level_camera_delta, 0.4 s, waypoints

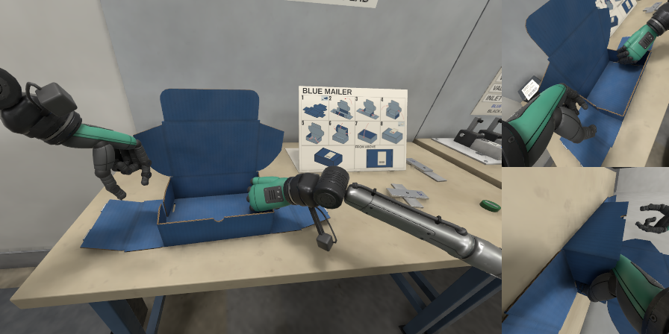R 40 355 401, -9 63 77, -98 9 -18, 0, tips 13 40 124, 17 52 125, 6 45 62, -10 43 56, -22 42 51. L -220 247 308, 16 98 -13, -42 -5 -90, 22, tips 15 -19 124, 16 -70 125, 6 -43 74, -10 -40 66, -21 -39 59. Base. Camera 379, 3 53 85, 100 -5 0

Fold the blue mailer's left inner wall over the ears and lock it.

R502516502503499500500t506529486i506472484m500499501r500500500l501499501 L401550497497476483498t499498500i499499501m500500501r500500500l501500500 B500500500
